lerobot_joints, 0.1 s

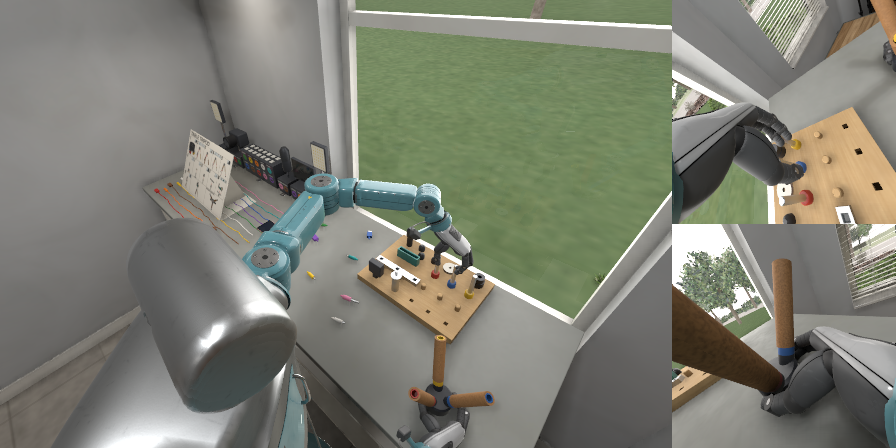R joints 56 14 -96 86 144 26 -10, 458 156 17, -3 93 -37, 100 3 0, 60, tips 15 9 124, 23 85 126, 7 84 125. L joints 91 80 -82 92 93 -58 -11, 511 467 166, -7 5 -100, -93 35 8, 41, tips 15 -19 125, 24 -74 125, 7 -75 126. Torso joints 276. Base. Camera 286 -167 863, -11 75 -65, 99 9 -6
{"right_j1.pos": 56.3, "right_j2.pos": 14.4, "right_j3.pos": -95.6, "right_j4.pos": 86.1, "right_j5.pos": 143.5, "right_j6.pos": 26.0, "right_j7.pos": -10.4, "right_grip.pos": 63, "right_thumb_x.pos": 14.7, "right_thumb_y.pos": 9.0, "right_thumb_z.pos": 124.2, "right_index_x.pos": 23.4, "right_index_y.pos": 84.9, "right_index_z.pos": 125.7, "right_middle_x.pos": 6.9, "right_middle_y.pos": 83.6, "right_middle_z.pos": 125.4, "left_j1.pos": 91.2, "left_j2.pos": 80.3, "left_j3.pos": -82.3, "left_j4.pos": 91.6, "left_j5.pos": 93.1, "left_j6.pos": -58.3, "left_j7.pos": -11.1, "left_grip.pos": 43, "left_thumb_x.pos": 14.9, "left_thumb_y.pos": -18.8, "left_thumb_z.pos": 124.5, "left_index_x.pos": 24.3, "left_index_y.pos": -74.4, "left_index_z.pos": 125.4, "left_middle_x.pos": 6.7, "left_middle_y.pos": -75.1, "left_middle_z.pos": 125.8, "t1.pos": 276.4, "forward.pos": 0.0, "left.pos": 0.0, "turn_left.pos": 0.0}

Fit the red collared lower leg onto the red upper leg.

{"right_j1.pos": 56.3, "right_j2.pos": 14.5, "right_j3.pos": -95.5, "right_j4.pos": 86.1, "right_j5.pos": 143.4, "right_j6.pos": 26.0, "right_j7.pos": -10.4, "right_grip.pos": 47, "right_thumb_x.pos": 15.8, "right_thumb_y.pos": 29.8, "right_thumb_z.pos": 122.2, "right_index_x.pos": 22.5, "right_index_y.pos": 75.8, "right_index_z.pos": 125.4, "right_middle_x.pos": 6.7, "right_middle_y.pos": 73.5, "right_middle_z.pos": 124.0, "left_j1.pos": 88.1, "left_j2.pos": 82.4, "left_j3.pos": -80.9, "left_j4.pos": 82.8, "left_j5.pos": 103.6, "left_j6.pos": -56.0, "left_j7.pos": -27.9, "left_grip.pos": 43, "left_thumb_x.pos": 15.0, "left_thumb_y.pos": -18.3, "left_thumb_z.pos": 124.5, "left_index_x.pos": 24.2, "left_index_y.pos": -74.4, "left_index_z.pos": 125.4, "left_middle_x.pos": 6.6, "left_middle_y.pos": -75.2, "left_middle_z.pos": 125.8, "t1.pos": 276.4, "forward.pos": 0.0, "left.pos": 0.0, "turn_left.pos": 0.0}
